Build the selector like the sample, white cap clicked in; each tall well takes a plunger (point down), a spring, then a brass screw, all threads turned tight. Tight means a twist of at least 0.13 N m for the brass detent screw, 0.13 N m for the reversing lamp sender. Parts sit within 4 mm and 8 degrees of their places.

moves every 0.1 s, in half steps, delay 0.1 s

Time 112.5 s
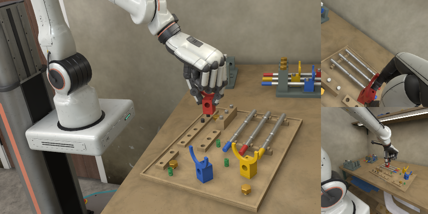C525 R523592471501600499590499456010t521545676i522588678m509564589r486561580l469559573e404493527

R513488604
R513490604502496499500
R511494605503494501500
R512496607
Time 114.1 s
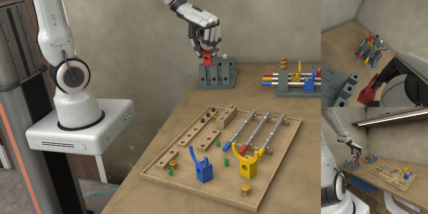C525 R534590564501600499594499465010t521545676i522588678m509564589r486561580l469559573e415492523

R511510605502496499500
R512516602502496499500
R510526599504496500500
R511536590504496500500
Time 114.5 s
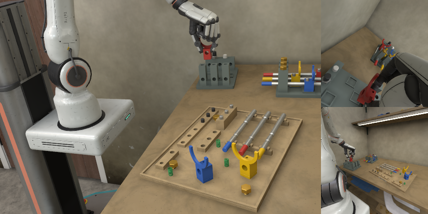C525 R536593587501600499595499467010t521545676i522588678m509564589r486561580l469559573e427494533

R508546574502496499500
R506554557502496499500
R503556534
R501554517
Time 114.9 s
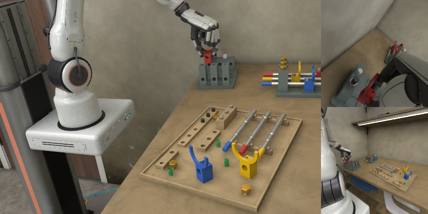C525 R538605601501600499595499469010t521545676i522588678m509564589r486561580l469559573e435497542

R499542507
R498530501
R498514496
hold
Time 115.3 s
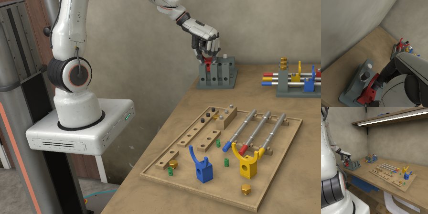C525 R538612602501600500595499469010t521545676i522588678m509564589r486561580l469559573e438499545

hold
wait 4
R501498497
hold
hold
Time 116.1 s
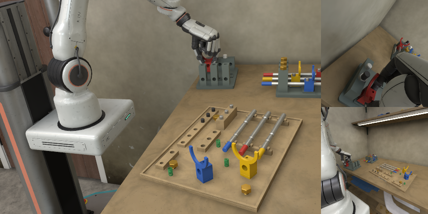C525 R538612601501600500595499469010t521545676i522588678m509564589r486561580l469559573e438499545

hold
R495498498502498499500
R495498498501498497500
R497500497
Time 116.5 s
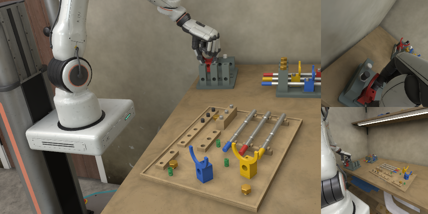C525 R538612601502600501595498470010t521545676i522588678m509564589r486561580l469559573e437498544

R497504499
R497506499
R499506498
R499504498
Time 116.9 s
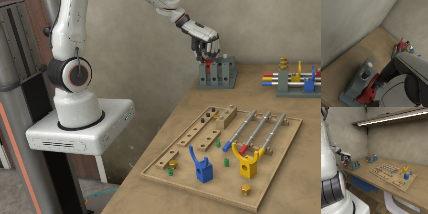C525 R538614601502600500595498470010t521545676i522588678m509564589r486561580l469559573e437498545

R499504498
hold
hold
hold
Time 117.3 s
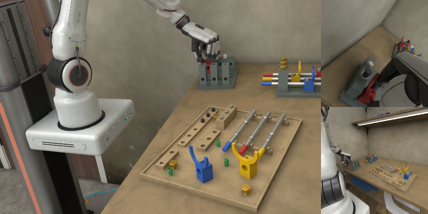C525 R538615601502600500595498470010t521545676i522588678m509564589r486561580l469559573e438499545

Rt501510498i502490498
Rt499500500i500499500
Rt500499500i500501500
Rt500498500
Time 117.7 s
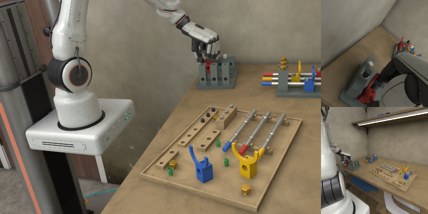C525 R538615601502600500595498470012t521543677i522589679m509564589r486561580l469559573e438499545

Ri499502499
Rt500498500i499502500
Rt500492500i499509500m500497504r500499502l501498503
Rm500499505r500497509l501496505
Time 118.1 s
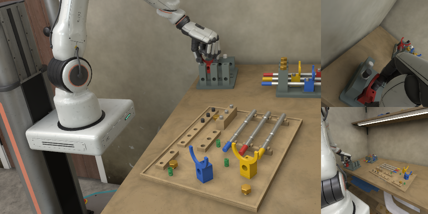C525 R538615601502600500595498470016t521541677i521592678m509564589r486561580l469559573e438499545

Rt500495500i500505500m499499511r500499507l500499506
Rm499501507r500499504l500499504
Rm500500504r500500503
Rm500500503l501500502
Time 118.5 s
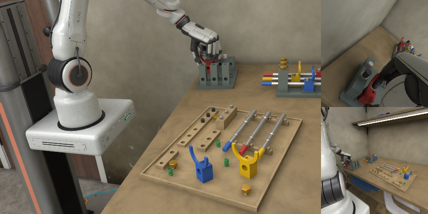C525 R538615601502600500595498470025t521534677i521599679m509562599r486558587l469556579e438499545

Rt501500500m500500503r500500503l501500502
Rm500500503r500500503l501500502
Rm500500503r500500503l500500502
Rm500500503l500500503
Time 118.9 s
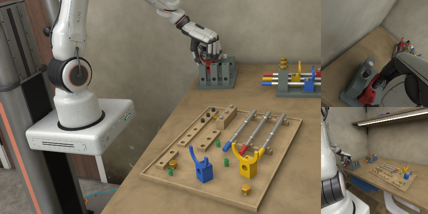C525 R538615601502600500595498470025t521534677i521599679m509562602r486558591l470556581e438499545

Rm500500503r500499502
hold
hold
R499490498
R499478498
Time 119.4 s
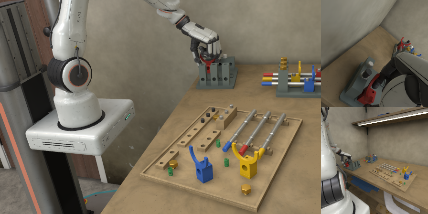C525 R538615601502600500595498470025t521534677i521599679m509562605r486557594l469556584e437498545

R497466499
R498460496
R498450486500504500500
R495448469500512500500
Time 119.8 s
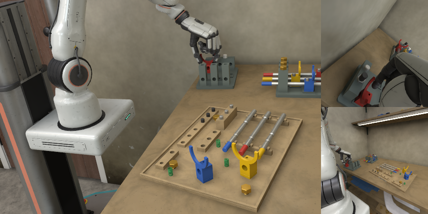C525 R538607601503600500595498470025t521534677i521599679m509562605r486557594l469556584e434497542

R491454447498522501500
R489468424499528503500
R487478411499532503500
R486484403496536502500
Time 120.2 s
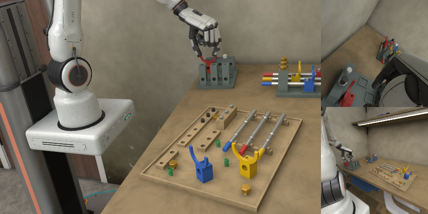C525 R536598588502600500589498454025t522534677i521599679m509562605r486557594l469556584e429495535

R485486401495538503500
R485490401495538504500
R487494400497536503500
R487496400496536502500
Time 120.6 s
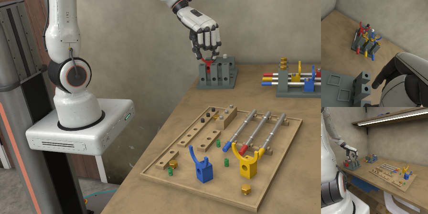C525 R533596566500600499572499431025t522534677i521599679m509562605r486557594l469556584e426493530

R485496401495538503500
R484498399495538504500
R485498401495536504500
R486498398497538503500
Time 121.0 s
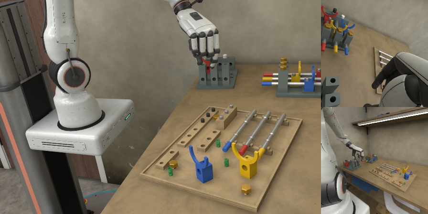C525 R530595545498600499551500414025t522534677i521599679m509562605r486557594l469556584e424493527

R487500400496538502500
R486500398495538503500
R484500399495536504500
R484500399497536503500
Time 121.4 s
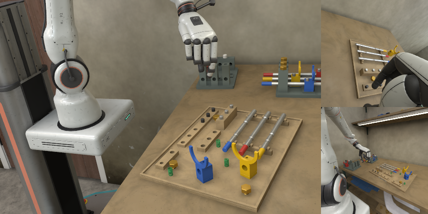C525 R527595523495600499525500403025t522534677i521599679m509562605r486557594l469556584e425493525

R486500398497538503500
R486500398497538503500
R484500399497536503500
R484500399496538502500
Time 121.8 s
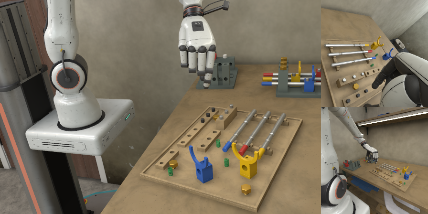C525 R524595501493600501497501400025t522534677i521599679m509562605r486557594l469556584e429493523

R485500401496538502500
R486500398497536503500
R486500398497536503500
R484500399499538503500
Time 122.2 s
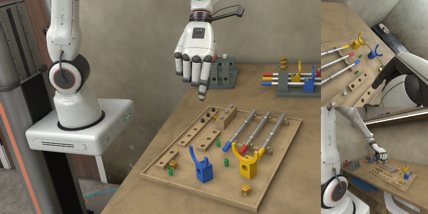C525 R521595480492600504469501405025t522534677i521599679m509562605r486557594l469556584e436495519

R484500399499538503500
R485500401499536503500
R484500399499536503500
R484500399499536503500
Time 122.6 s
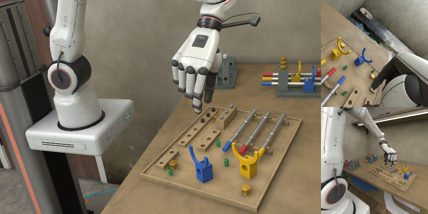C525 R518595458492599507444501417025t522534677i521599679m509562605r486557594l469556584e445499512

R485500401499536503500
R484502404498534501500
R484504413498532501500
R485506421498528501500
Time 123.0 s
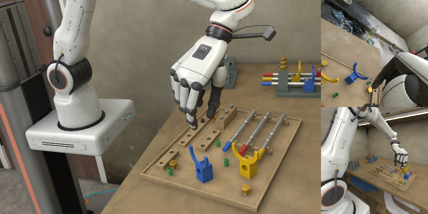C525 R515595437493599510423501436025t522534677i521599679m509562605r486557594l469556584e454505500

R489512433500524500500
R490516445500520500500
R492520464498514501500
R496522482498506501500
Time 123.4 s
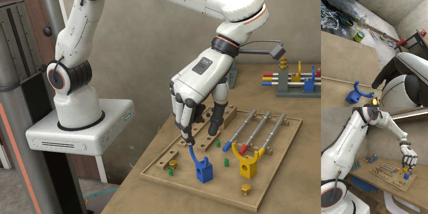C525 R513598423494599512413501451025t522534677i521599679m509562605r486557594l469556584e460512491

R497514495500502500500
hold
hold
hold
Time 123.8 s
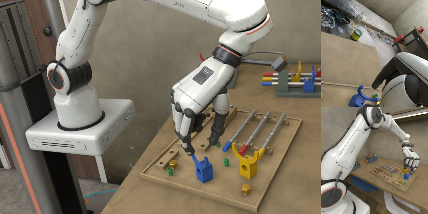C525 R513601421494599513412501452025t522534677i521599679m509562605r486557594l469556584e460512490

hold
hold
R497498503
hold
hold
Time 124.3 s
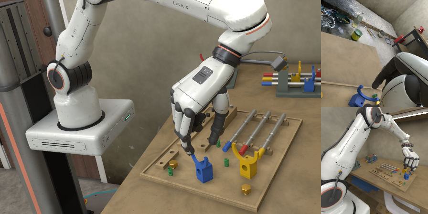C525 R513601422494599512412501452025t522534677i521599679m509562605r486557594l469556584e460512491

hold
R501514502
R501528502
R499534503497500499500
R498534501
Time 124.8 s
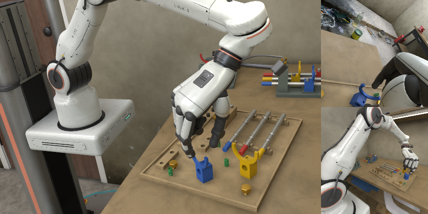C525 R513605422494599512412501452025t522534677i521599679m509562605r486557594l469556584e461513490

R498534501
R498534501
R498528501
R498522501
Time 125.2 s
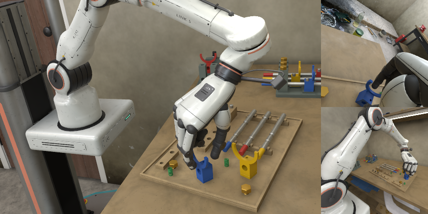C525 R513613422494599511412500452025t522534677i521599679m509562605r486557594l469556584e463515489

R498510501
hold
hold
R498498501
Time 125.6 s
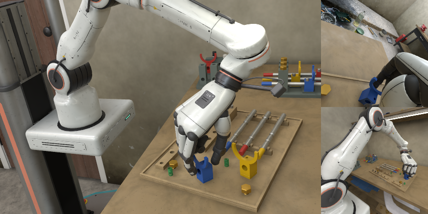C525 R513615422494599511412500452025t522534677i521599679m509562605r486557594l469556584e463515489

Rt500503500i500495500
Rt500506500i500492500
hold
Rt500505500i501492499
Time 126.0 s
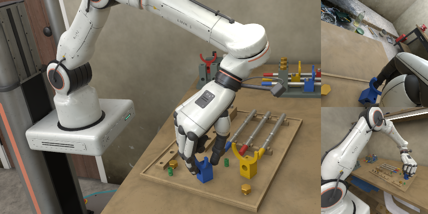C525 R513616422494599511412501452016t522540677i521592679m509562605r486557594l469556584e463515489

Rt500505500i501492500
Rt500505500i501493500
Rt500504498i500495498
Rt501511497i502489496m500500496r500500496l501500497
Rt501518494i502482493m500499495l501501496
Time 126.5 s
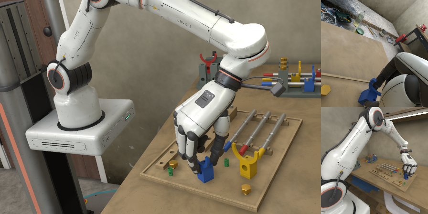C525 R513615422494599511412501452013t522541677i522588679m509562605r486557594l469556584e463515489

Rt502519495i503482494r500500496
Rt502520494i503482494m500500495r500500496l501501497
Rm500500495r500500496l501501497
Rr500501496l501501497
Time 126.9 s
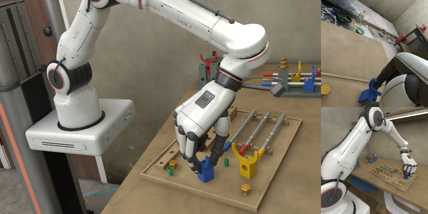C525 R513616422494599511412501452011t522542676i522587678m509562599r486557588l470557579e463515489

Rt501519495m500500496r500501496l500501497
Ri502481494m500500496r499501496l500501497
hold
Rm500500496r499501497l500501497
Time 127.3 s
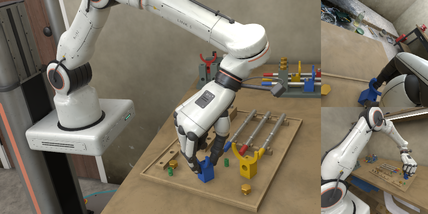C525 R513616422494599511412501452011t522542676i522587678m510562594r486558583l470559575e463515489

hold
Rt502519495m500501497r500502498
hold
Rm499502499r500502498l500500499
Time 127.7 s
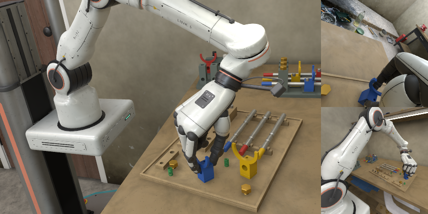C525 R513616422494599511412501452012t522542676i522587678m510563590r486560580l469560573e463515489

R498494501
R498484501
R498472501500498500500
R500462504500494500500
R502456508500490500500
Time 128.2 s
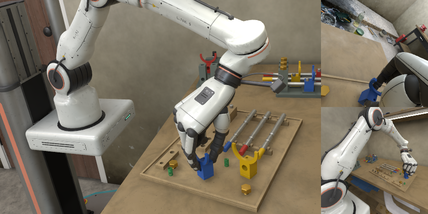C525 R513612422494599511413501451012t522542676i522588678m509564589r486561579l469560572e461513490

R504450518500484500500
R507452530500478500500
R510456541500472500500
R511462548501470502500
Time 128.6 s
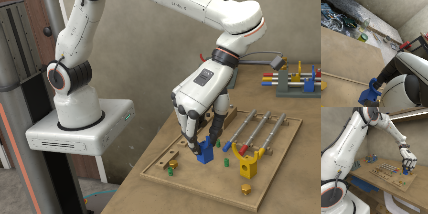C525 R515601426493599510420501439012t522542676i522588678m509564589r486561579l469560572e456507497

R514466553501466502500
R514472555500464500500
R513476556500464500500
R513480558500464500500
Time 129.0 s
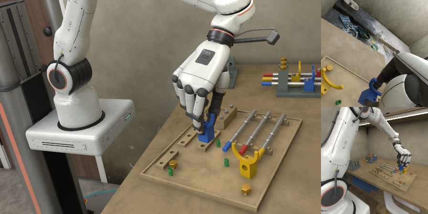C525 R518595438490599508439500421012t522542676i522588678m509564589r486561579l469560572e449501506

R513482558500464500500
R513486558502462499500
R513488558502462499500
R513488558502464499500
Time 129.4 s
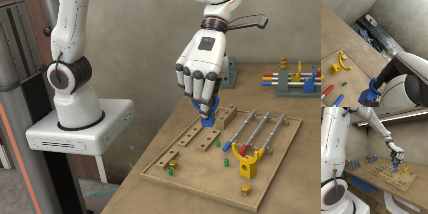C525 R521592451488599504465500406012t522542676i522588678m509564589r486561579l469560572e441497513

R513490558501464497500
R513492558499464498500
R513492558500464500500
R513494558502462499500
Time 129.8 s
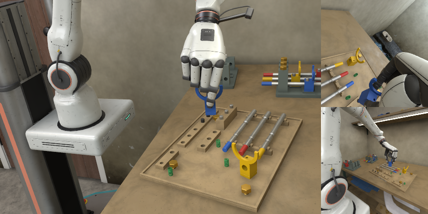C525 R524590463487599500492499400012t522542676i522588678m509564589r486561579l469560572e433494518

R513494558502462499500
R513494558502464499500
R513496556502464499500
R513498558502462499500
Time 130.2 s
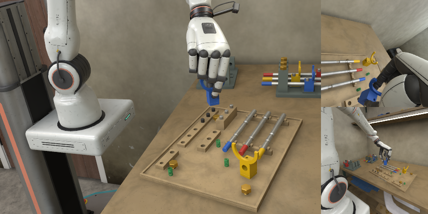C525 R528589476487599496522499402012t522542676i522588678m509564589r486561579l469560572e425493521

R513498556502464499500
R511498557502464499500
R513498556504462498500
R513498558504462498500
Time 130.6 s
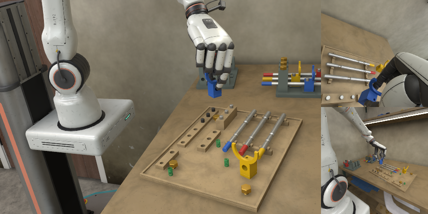C525 R531589489488599492549499413012t522542676i522588678m509564589r486561579l469560572e419492522

R513498556501464497500
R513498556502464499500
R513498558502462499500
R513498556504462498500
